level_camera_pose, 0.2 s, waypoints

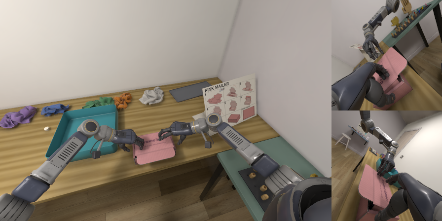R 21 583 394, -45 89 5, -89 -45 2, 92, tips 14 -7 124, 24 99 126, 6 100 125, -10 40 66, -22 39 60. L -158 607 362, 19 98 8, -97 20 -17, 48, tips 15 -15 125, 24 -79 125, 6 -78 125, -10 -40 66, -22 -39 59. Base. Head -10 43. Camera 697, 0 69 72, 100 0 0
R505646348455589505411455502092t500500500i500500500m500500500r500500500l500500500 L461652340519598508403520483048t500500500i500500500m500500500r500500500l500500500 B500500500 E500500

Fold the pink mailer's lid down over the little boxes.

R506646346458591506411458518093i500502500m500501500l500500501 L460654340509600504402509484047i500502500m500499500r500500499
